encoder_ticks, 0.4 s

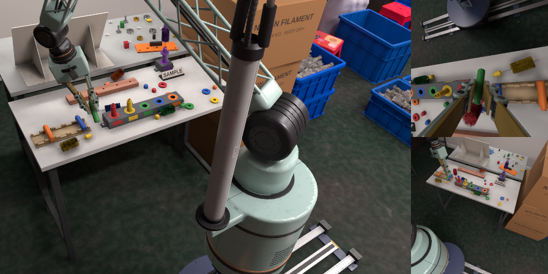R joints -24 51 99 -19 42 -124, 735 235 907, -9 -28 -96, 27 92 -29, 20. Torso joints 220. Base. Camera -435 635 1858, 56 -49 -67, -57 -81 11
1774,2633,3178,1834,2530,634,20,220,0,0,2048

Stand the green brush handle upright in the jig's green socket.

1756,2577,3341,1471,2426,1036,15,220,0,0,2048
